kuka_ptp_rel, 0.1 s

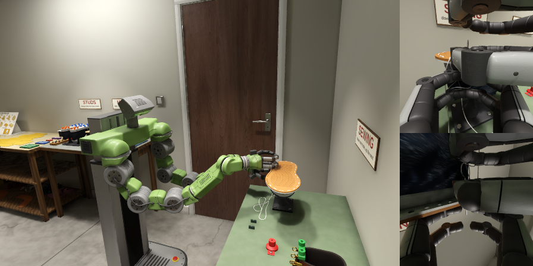R joints -19 31 45 56 41 -52 -96, 766 117 1024, 80 60 0, -60 80 0, 12, tips 18 -14 130, 18 14 130, -18 14 131, -18 -14 130. L joints 0 5 61 61 43 -49 79, 767 112 950, 94 -34 0, -34 -94 -1, 0, tips 18 7 130, 18 -6 130, -18 -6 131, -18 6 131. Torso joints 411. Base. Camera 890 -1037 1444, -40 89 -24, 92 40 -5

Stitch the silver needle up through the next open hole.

R: GRIP(2.4)
R: SET_thumb({thumb_x 0.0, thumb_y 2.5, thumb_z 0.0})
R: SET_index({index_x 0.0, index_y -2.6, index_z 0.0})
R: SET_middle({middle_x 0.0, middle_y -2.6, middle_z 0.0})
R: SET_ring({ring_x 0.0, ring_y 2.6, ring_z 0.0})
